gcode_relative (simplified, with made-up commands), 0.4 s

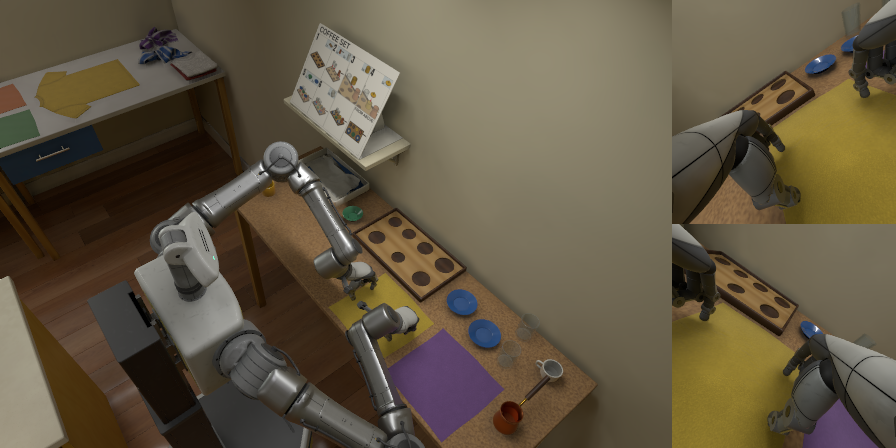R 535 -259 33, -1 7 -100, 100 -1 -1, 38, tips 13 14 134, 16 88 135, 7 47 80, -11 43 72. L 542 -83 34, 0 -7 -100, -100 5 0, 37, tips 13 -14 134, 16 -88 135, 6 -47 80, -11 -43 71. Base. Camera -71 -760 1360, 40 54 -74, 79 -61 -1

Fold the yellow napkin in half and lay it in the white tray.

T1 G91 G1 X0.1 Y0.2 Z-9.8
T2 G91 G1 X0.7 Y-0.3 Z-10.5 A0.0 B0.0 C0.0 S37.2
